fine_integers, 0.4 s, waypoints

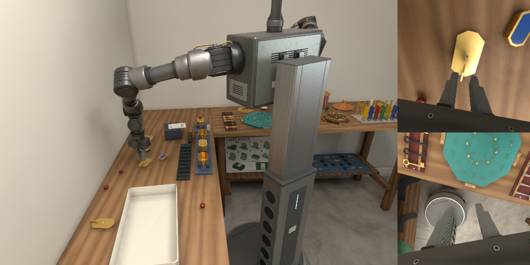R 440 -341 284, 0 0 -100, -1 -100 0, 40. L 435 521 57, -1 0 -100, -73 -68 1, 20. Base. Camera -756 787 762, 80 -42 -43, -48 -88 -4
44030,-34075,28368,31396,-109,68,3997,43474,52109,5748,28734,-12534,-69,2044,0,0,0

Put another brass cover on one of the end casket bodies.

44018,-34107,28360,31396,-108,65,3998,43542,52112,2558,28770,-12584,-51,2044,2,1,-1
